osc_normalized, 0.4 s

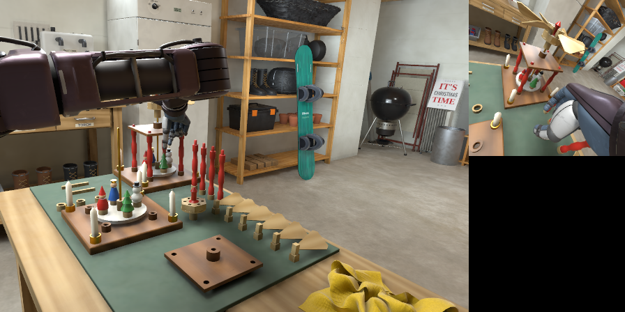R 615 -99 191, -4 17 -98, 97 23 0, 18, tips 13 18 104, 13 61 106, 5 37 62, -8 34 56, -18 32 50. Base. Camera -209 -584 422, 91 32 -26, 34 -94 6

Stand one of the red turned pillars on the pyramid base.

[0.256, -0.492, 0.052, 0.172, 0.008, -0.387, 0.55, 0.000, 0.000, 0.000, 0.000, 0.000, 0.000, 0.000, 0.000, 0.000, 0.000, 0.000, 0.000, 0.000, 0.000, 0.000, 0.000, 0.000, 0.000]
